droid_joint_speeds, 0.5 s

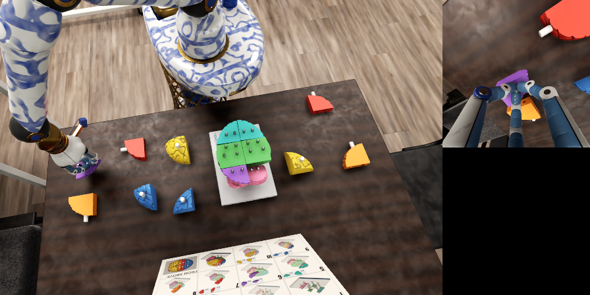R joints 69 52 -6 93 9 35 -94, 205 -484 819, 0 -1 -100, 97 25 0, 3, tips 0 -9 145, 9 5 146, -8 5 146. Torso joints 573. Base. Camera 635 -189 1566, -36 14 -92, 43 90 -3

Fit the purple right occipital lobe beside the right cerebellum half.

[-0.54, -0.45, -0.08, 0.67, 0.08, -0.20, 0.36, 0.90, 0.000, 0.010, -0.006, -0.013, -0.008, -0.012, 0.010, -0.006, -0.011, 0.001, 0.000, 0.000, 0.000]
